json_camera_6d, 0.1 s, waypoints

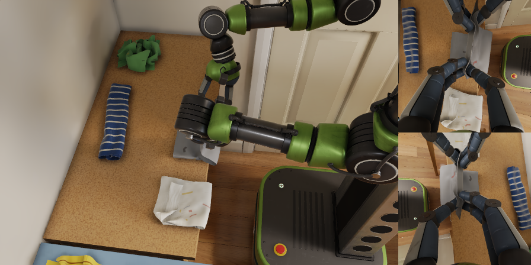R 24 -64 1057, -34 86 39, -94 -29 -19, 0, tips 0 -12 144, 12 -1 145, -12 -1 146. L 11 8 1009, -22 9 97, 94 29 18, 0, tips 0 8 147, 12 -4 148, -12 -5 148. Base. Camera 1697, -3 -57 -82
{"right": {"position": [0.024, -0.064, 1.057], "rotation": [0.046, 0.427, -0.903, -0.938, -0.293, -0.187], "gripper": 0.000, "thumb": [0.000, -0.012, 0.144], "index": [0.012, -0.001, 0.145], "middle": [-0.012, -0.001, 0.146]}, "left": {"position": [0.011, 0.008, 1.009], "rotation": [0.268, -0.952, 0.147, 0.939, 0.292, 0.183], "gripper": 0.000, "thumb": [0.000, 0.008, 0.147], "index": [0.012, -0.004, 0.148], "middle": [-0.012, -0.005, 0.148]}, "base": [0.000, 0.000, 0.000]}

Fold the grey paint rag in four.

{"right": {"position": [-0.008, -0.051, 1.090], "rotation": [0.000, 0.417, -0.909, -0.963, -0.246, -0.113], "gripper": 0.000, "thumb": [0.000, 0.004, 0.136], "index": [0.012, -0.012, 0.138], "middle": [-0.012, -0.015, 0.138]}, "left": {"position": [-0.021, 0.021, 1.042], "rotation": [0.229, -0.963, 0.138, 0.963, 0.245, 0.109], "gripper": 0.000, "thumb": [0.000, -0.018, 0.132], "index": [0.012, 0.016, 0.137], "middle": [-0.012, 0.014, 0.138]}, "base": [0.000, 0.000, 0.000]}
